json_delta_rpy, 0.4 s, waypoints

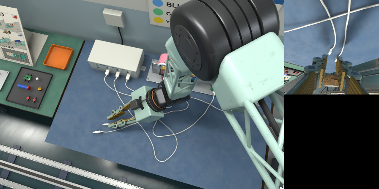R 734 -449 64, 71 30 -64, -39 92 0, 24. Base. Camera 480 -255 1060, 15 -31 -94, -97 -21 -9

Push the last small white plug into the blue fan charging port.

{"arm": {"position": {"x": 20.5, "y": -4.1, "z": 2.4}, "rotation": {"roll": 1.2, "pitch": -2.2, "yaw": -5.0}}, "base": {"forward": 0.1, "left": 0.0, "turn_left": 0.0}}
